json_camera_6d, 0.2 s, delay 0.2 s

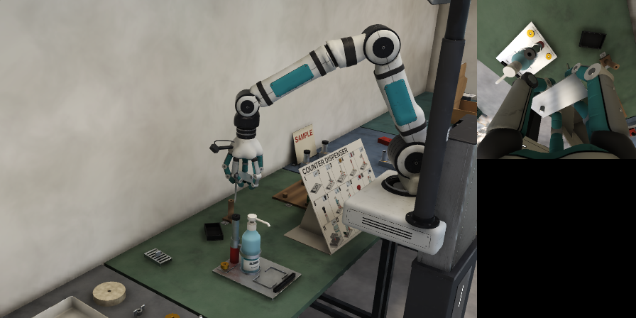R 19 69 1682, -3 93 38, 61 -28 74, 16, tips 0 -16 145, 34 -11 145, 9 13 144, -9 13 144, -35 -11 144. Base. Camera 943, 3 -93 -37
{"arm": {"position": [0.019, 0.069, 1.682], "rotation": [-0.793, -0.251, 0.556, 0.609, -0.283, 0.741], "gripper": 0.016, "thumb": [0.000, -0.016, 0.145], "index": [0.034, -0.011, 0.145], "middle": [0.009, 0.013, 0.144], "ring": [-0.009, 0.013, 0.144], "little": [-0.035, -0.011, 0.144]}, "base": [0.000, 0.000, 0.000]}

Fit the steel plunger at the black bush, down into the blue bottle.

{"arm": {"position": [0.022, 0.071, 1.592], "rotation": [-0.793, -0.245, 0.558, 0.609, -0.280, 0.742], "gripper": 0.000, "thumb": [0.000, -0.010, 0.142], "index": [0.025, -0.010, 0.142], "middle": [0.009, 0.007, 0.142], "ring": [-0.008, 0.007, 0.142], "little": [-0.027, -0.010, 0.143]}, "base": [0.000, 0.000, 0.000]}
